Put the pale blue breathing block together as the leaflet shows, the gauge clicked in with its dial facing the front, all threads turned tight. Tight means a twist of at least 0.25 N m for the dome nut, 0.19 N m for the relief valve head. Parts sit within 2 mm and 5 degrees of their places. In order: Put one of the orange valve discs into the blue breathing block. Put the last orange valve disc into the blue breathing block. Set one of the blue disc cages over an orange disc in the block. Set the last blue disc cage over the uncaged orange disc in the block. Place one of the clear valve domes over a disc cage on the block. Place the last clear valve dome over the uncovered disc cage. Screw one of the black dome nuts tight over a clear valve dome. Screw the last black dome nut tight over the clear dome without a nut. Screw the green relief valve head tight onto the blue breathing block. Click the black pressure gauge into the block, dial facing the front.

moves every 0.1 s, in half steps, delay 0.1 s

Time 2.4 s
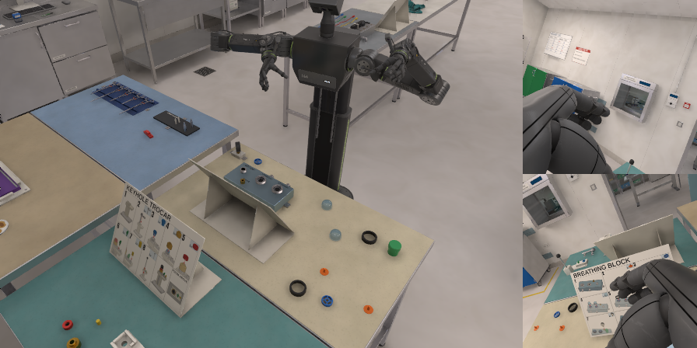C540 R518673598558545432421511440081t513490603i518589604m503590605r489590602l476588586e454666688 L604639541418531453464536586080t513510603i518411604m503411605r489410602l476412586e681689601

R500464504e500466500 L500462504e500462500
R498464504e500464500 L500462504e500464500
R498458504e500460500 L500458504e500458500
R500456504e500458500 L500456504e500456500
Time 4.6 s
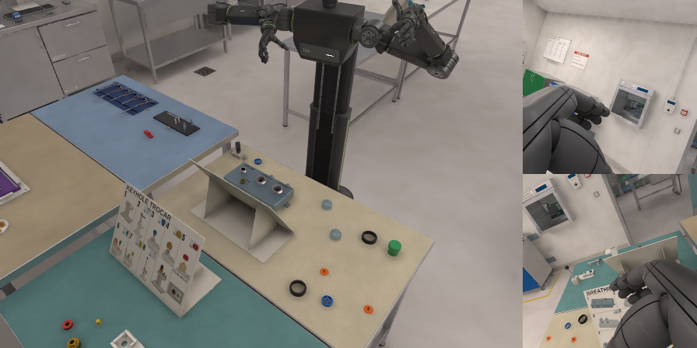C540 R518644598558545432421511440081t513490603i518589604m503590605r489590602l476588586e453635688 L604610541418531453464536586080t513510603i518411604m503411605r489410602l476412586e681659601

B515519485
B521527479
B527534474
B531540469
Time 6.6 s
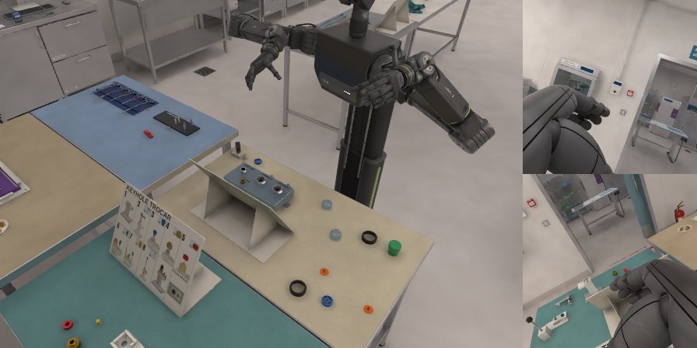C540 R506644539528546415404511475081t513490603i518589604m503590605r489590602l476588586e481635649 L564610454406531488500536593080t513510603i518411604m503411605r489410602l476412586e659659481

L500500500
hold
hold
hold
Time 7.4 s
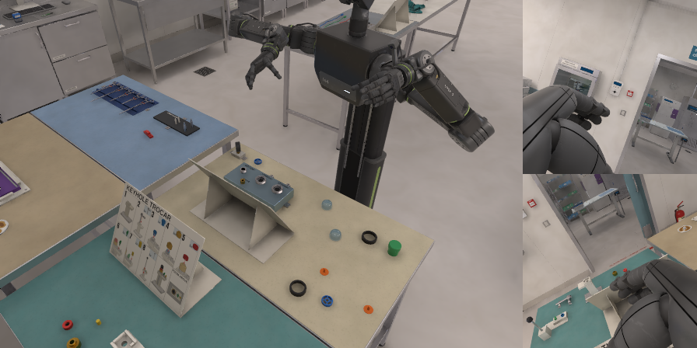C540 R506644540528545415404511474081t513490603i518589604m503590605r489590602l476588586e481635648 L564610455406531487499536593080t513510603i518411604m503411605r489410602l476412586e659659481

hold
Lm500501500
Li498500500m500513500r500507501l500501501
Li497500500m500540488r500532497l501517506
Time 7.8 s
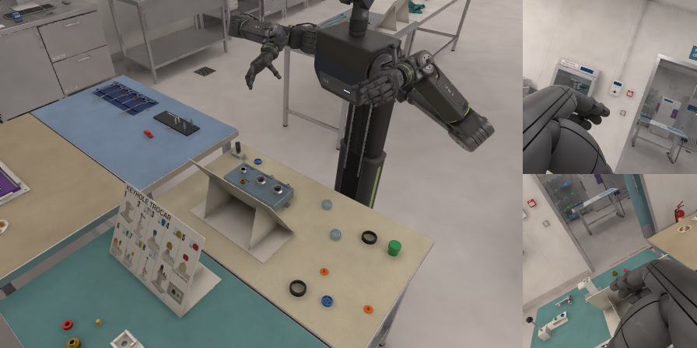C540 R506644540528546415404511474081t513490603i518589604m503590605r489590602l476588586e481635648 L564610455406531487499536593080t513510603i518411604m503411605r489410602l476412586e659659481

Li496500500m501546471r501553476l505544499
Li497500500m502534461r502545460l506552476
Lm502514470r501522459l504534460
Lr501504477l501510470
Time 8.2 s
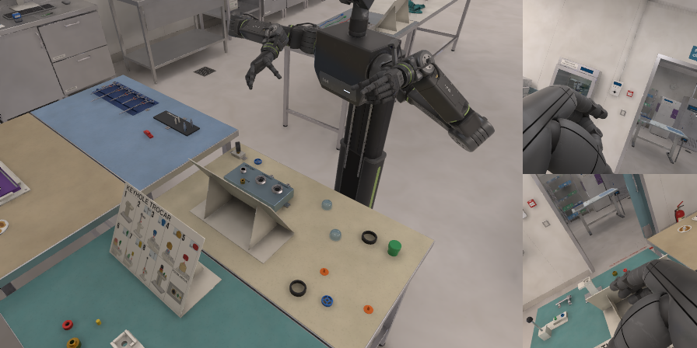C540 R506644540528545415404511474081t513490603i518589604m503590605r489590602l476588586e481635648 L564610455406531487499536593062t513510603i514411604m504459577r491463580l481457584e659659481

Lr500500494l500499486
Lr500500498l500500495
L502506504t500495501i500505501r500500498l500500497
L502520502502500496500t500489501i500510501
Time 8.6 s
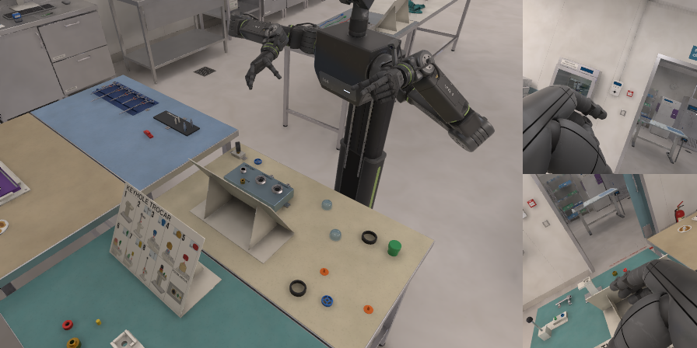C540 R506644540528545415404511474081t513490603i518589604m503590605r489590602l476588586e481635648 L564610455406531487499536593061t513511603i513411604m506463563r491467558l482467552e659659481

L502544502501502492500t500488501i500513501
L502572500503504488500t500488500i500513500
L502596498505504486500t500488500i500513500
L502612496506506481500t500488500i500512500
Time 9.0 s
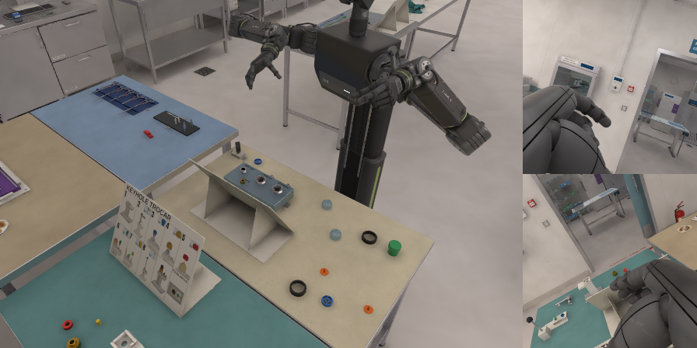C540 R506644540528545415404511474081t513490603i518589604m503590605r489590602l476588586e481635648 L564617455407535489502535594040t513498605i513426605m506463563r491467556l482467550e659665483

L502620496506506479500t500488500i500512500e512568543
L502624496506506479500t500490500i500507500e516560547
L502624498506506479500t500492500i500505500e518552549
L502624498506506479500t500499499i500504499e516546547
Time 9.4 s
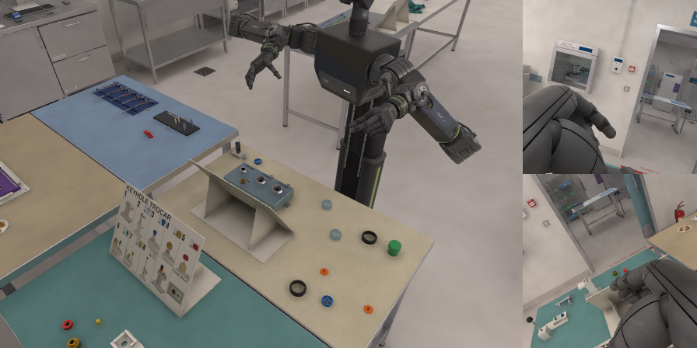C540 R506644540528546415404511474081t513490603i518589604m503590605r489590602l476588586e481635648 L565639454411546493509531595019t513483605i513440605m506463563r491467556l482467550e660678490

L502622496506504479500t501488497i502517496m500500498r500499498l501500498e516536545
L502622496506504479500t500499500i499500500m500500499r500499500l501500500e518528543
L500622496506506479500t501487497i501510497m500500499r500500499l500500499e518522539
L502624496506506479500t499503501i498493502m500500501r500500501l500500501e515518533
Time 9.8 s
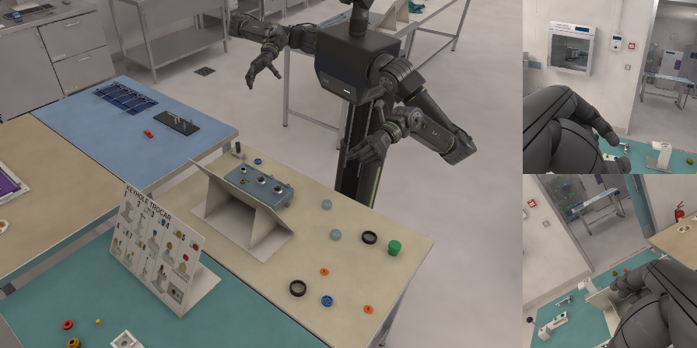C540 R506644540528545415404511474081t513490603i518589604m503590605r489590602l476588586e481635648 L565662453418557498515526595005t513475603i514450603m506463562r491466555l482467549e663686499

L502624496506506479500e512514527
L502624496506504479500e510510521
L502622496506504479500i500497500
L502624496504506480500i500499500
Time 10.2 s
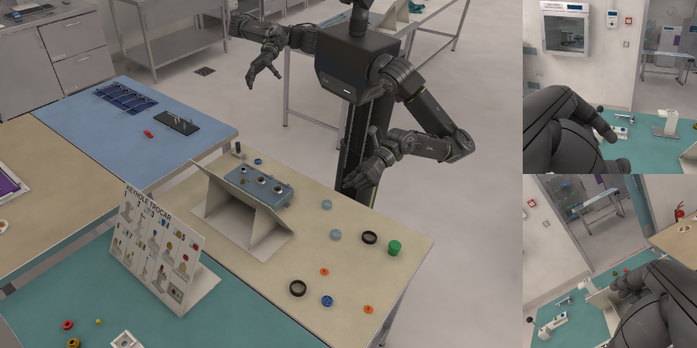C540 R506644540528545415404511474081t513490603i518589604m503590605r489590602l476588586e481635648 L565685452425566503522520595010t513477604i512444605m506463562r491466556l482467550e666689505

L502624496504506480500
L500624496506506479500
L500622496506504479500
L501622494506504479500
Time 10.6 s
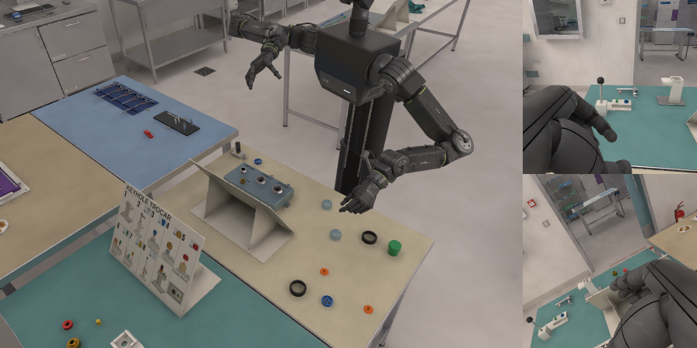C540 R506644540528545415404511474081t513490603i518589604m503590605r489590602l476588586e481635648 L565708450434575508527514595012t512478604i513443605m506463563r491466556l482467550e665691506

L502622496506504479500e479512488
L500622496504506480500
L500622498506506479500
L498624498506506477500
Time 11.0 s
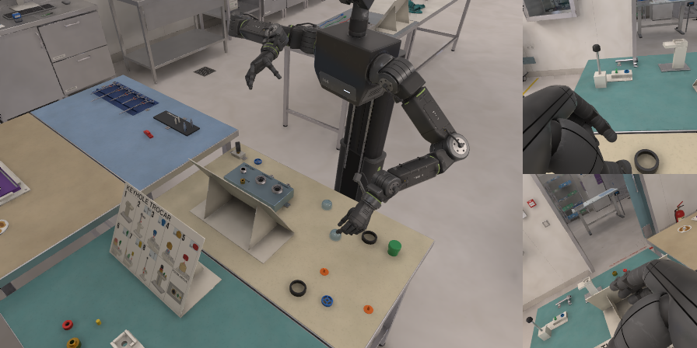C540 R506644540528545415404511475081t513490603i518589604m503590605r489590602l476588586e481635648 L565731449445582513532507595012t512478604i513443605m506463563r491466556l482467550e662693505

L498624498504504482500
L496624500
L496618502
L494612503
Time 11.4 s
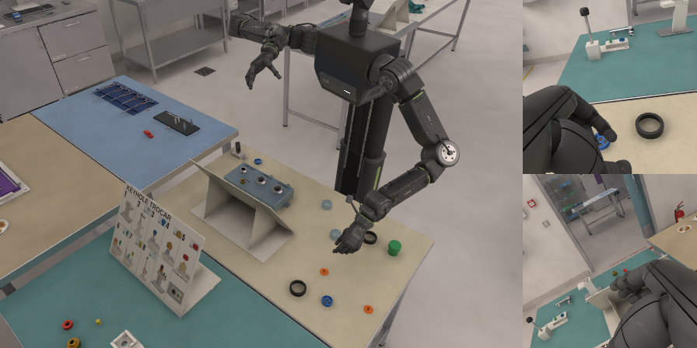C540 R506644540528546415404511475081t513490603i518589604m503590605r489590602l476588586e481635648 L565755449454587517535500594012t512478604i513443605m506463563r491466556l482467550e654698504

L494592503
L496568504
L498540504
hold
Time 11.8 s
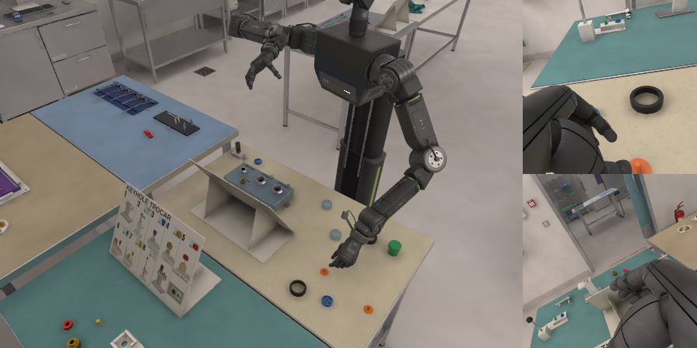C540 R506644540528546415404511475081t513490603i518589604m503590605r489590602l476588586e481635648 L564772449455587517535500594012t512478604i513443605m506463563r491466556l482467550e646704505

L500504502
hold
hold
hold
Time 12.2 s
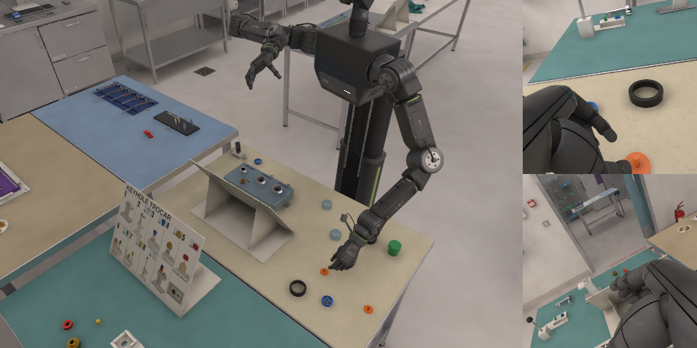C540 R506644540528545415404511474081t513490603i518589604m503590605r489590602l476588586e481635648 L563775449455588517535500594012t512478604i513443605m506463563r491466556l482467550e645705506

hold
hold
L502496502
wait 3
L494512503
L488526503
